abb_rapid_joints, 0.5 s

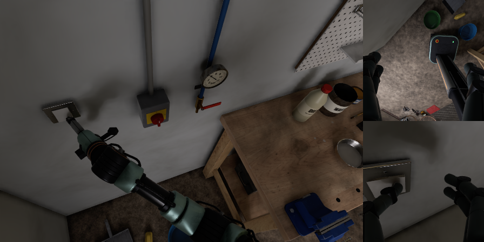R joints 41 11 73 -10 -55 -160, 793 -401 1198, 82 -33 -47, -44 17 -88, 66, tips 0 -42 145, 12 41 147, -12 41 147. L joints 13 121 139 -59 77 -49, 315 326 1302, 0 0 -100, 0 -100 0, 126, tips 0 75 145, 12 -74 147, -12 -74 147. Torso joints 878. Camera 409 -202 1865, 13 -49 -86, -91 -40 9
T_ROB_R: MoveAbsJ [40.9,11.4,72.8,-10.1,-54.7,-160.0], vmax, fine, tool0;
T_ROB_R: g_MoveTo 65.6;
T_ROB_R: Set_thumb [0.0,-42.1,145.3];
T_ROB_R: Set_index [11.5,40.6,146.6];
T_ROB_R: Set_middle [-11.5,40.6,146.6];
T_ROB_L: MoveAbsJ [13.1,121.1,138.8,-59.0,76.7,-48.6], vmax, fine, tool0;
T_ROB_L: g_MoveTo 126.1;
T_ROB_L: Set_thumb [0.0,75.1,145.4];
T_ROB_L: Set_index [11.5,-74.1,146.5];
T_ROB_L: Set_middle [-11.5,-74.1,146.5];
Set_torso [877.5];

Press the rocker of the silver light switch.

T_ROB_R: MoveAbsJ [41.6,11.6,71.4,-9.9,-54.0,-160.0], vmax, fine, tool0;
T_ROB_R: g_MoveTo 66.4;
T_ROB_R: Set_thumb [0.0,-42.7,145.2];
T_ROB_R: Set_index [11.5,41.5,146.4];
T_ROB_R: Set_middle [-11.5,41.5,146.4];
T_ROB_L: MoveAbsJ [12.9,121.7,138.8,-58.7,76.2,-48.8], vmax, fine, tool0;
